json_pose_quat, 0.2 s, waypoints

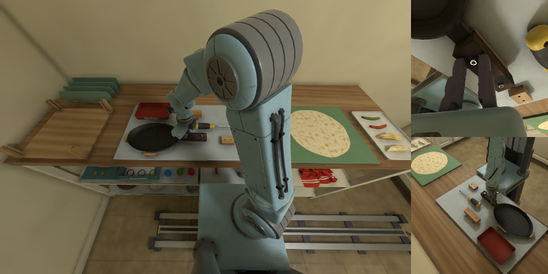R 382 272 72, 0 0 -100, 89 -45 0, 17. Camera 11 185 590, 55 0 -83, 1 -100 0
{"arm": {"position": [0.382, 0.272, 0.072], "rotation": [0.000, -0.850, -0.526, 0.001], "gripper": 0.017}}

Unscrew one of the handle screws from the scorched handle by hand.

{"arm": {"position": [0.381, 0.272, 0.072], "rotation": [0.000, -0.851, -0.525, 0.001], "gripper": 0.000}}
